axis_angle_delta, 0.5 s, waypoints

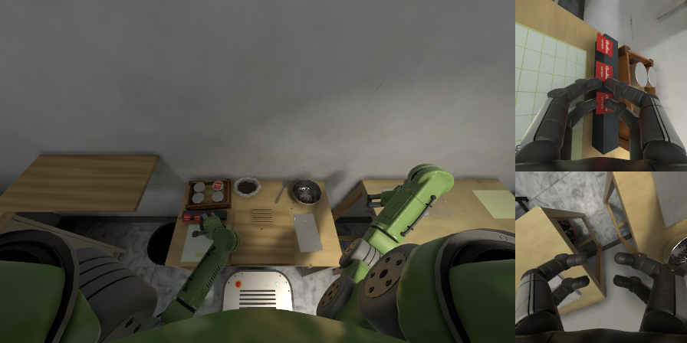R 367 -494 189, 0 0 -100, 43 90 0, 34, tips 18 -25 131, 18 25 131, -18 25 130, -18 -25 130. L 382 250 50, 51 57 -64, 78 0 62, 3, tips 18 12 144, 18 -7 144, -18 -11 145, -18 13 146. Base. Head 0 55. Camera 104 -1 858, 57 0 -82, 0 -100 0

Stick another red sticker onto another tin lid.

right position: 0.0 0.0 0.0; gripper: 3.4; index: 0.0 0.0 0.0; middle: 0.0 0.0 0.0; ring: 0.0 0.0 0.0
left position: 0.9 0.3 5.7; rotation: 0.19 0.98 -0.03 2.3; gripper: 0.0; thumb: 0.0 -0.2 0.0; index: 0.0 0.2 0.0; middle: 0.0 0.4 0.0; ring: 0.0 -0.6 -0.2
base: 0.0 0.0 0.0
